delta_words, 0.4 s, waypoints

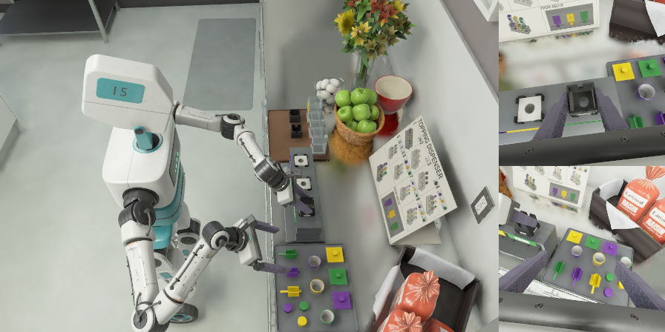R 53 1138 542, 71 69 15, 21 0 -98, 128. L 162 1215 755, 57 82 1, 1 0 -100, 49. Base. Camera 2283, -3 79 61, 100 4 0

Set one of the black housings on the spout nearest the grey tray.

R right 0 tipaway 0 L down 2 tipaway 0 open 21 B500500500
